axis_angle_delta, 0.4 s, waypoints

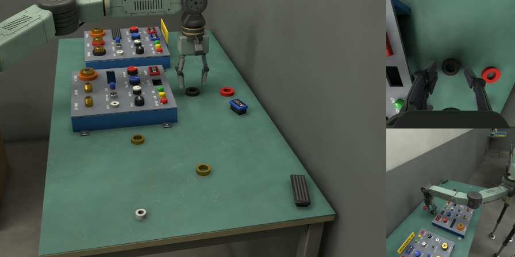R 869 117 44, -1 0 -100, 95 -30 0, 58. Base. Camera 220 -1000 664, 43 74 -52, 87 -50 1

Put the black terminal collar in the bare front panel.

position: 0.0 -0.4 -2.4; rotation: -0.23 -0.29 -0.93 0.1
base: 0.0 0.0 0.0
